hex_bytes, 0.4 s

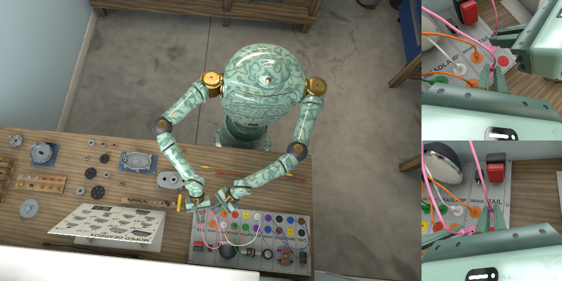R -40 1397 105, 11 71 -70, -99 -1 -16, 11. L 27 1397 150, -57 71 -40, -57 0 82, 11. Base. Camera 1477, 0 94 34, 100 -1 0

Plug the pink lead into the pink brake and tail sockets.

800800800800800800FFF800800800800800800FFF800800800
